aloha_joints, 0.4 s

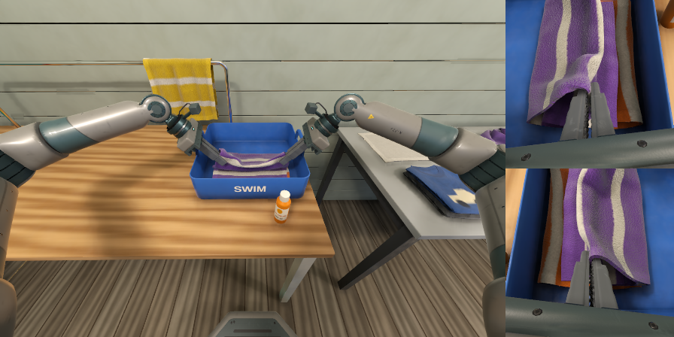R joints 84 46 -76 104 -75 67 -30, 620 -115 99, 7 60 -80, 99 -11 1, 3. L joints 88 47 -83 106 105 -62 -26, 617 111 100, 10 -59 -80, -99 -14 -1, 5. Torso joints 564. Base. Head 0 42. Camera 139 0 496, 74 0 -67, 0 -100 0
[1.540, 0.825, -1.444, 1.846, 1.835, -1.083, -0.462, 0.04, 1.462, 0.810, -1.333, 1.812, -1.316, 1.165, -0.516, 0.02, 0.564, 0.000, 0.000, 0.000, -0.001, 0.734]

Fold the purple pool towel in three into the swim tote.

[1.500, 0.843, -1.419, 1.889, 1.823, -1.087, -0.685, 0.03, 1.426, 0.832, -1.316, 1.857, -1.322, 1.164, -0.740, 0.00, 0.565, 0.000, 0.000, 0.000, -0.001, 0.734]
